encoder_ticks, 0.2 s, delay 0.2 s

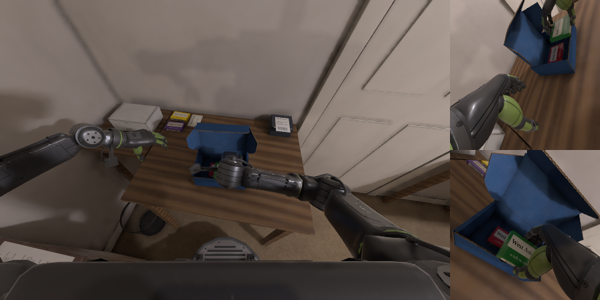R joints 45 17 -75 116 8 -104 80, 410 -8 874, 7 -2 -100, 99 -8 7, 64, tips 15 8 124, 21 87 126, 4 87 125, -12 87 121, -27 83 110. L joints 56 74 -69 106 94 -40 -34, 467 291 919, 16 -1 -99, -57 81 -10, 83, tips 15 2 125, 21 -96 125, 4 -96 125, -13 -96 122, -27 -93 108. Torso joints 450. Base. Head 0 52. Camera 97 2 1412, 61 0 -79, 0 -100 0
2556,2247,1195,3373,2134,867,2958,64,15,8,124,21,87,126,4,87,125,-12,87,121,-27,83,110,2681,2890,1263,3256,3116,1594,1662,83,15,2,125,21,-96,125,4,-96,125,-13,-96,122,-27,-93,108,450,0,0,2048,2047,2641

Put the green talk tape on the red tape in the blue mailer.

2577,2192,1213,3179,2182,992,2923,49,15,26,122,21,78,126,4,81,125,-13,85,121,-27,83,110,2681,2891,1263,3260,3112,1595,1666,83,15,2,125,21,-95,125,4,-96,125,-13,-96,122,-28,-97,106,451,0,0,2048,2047,2641
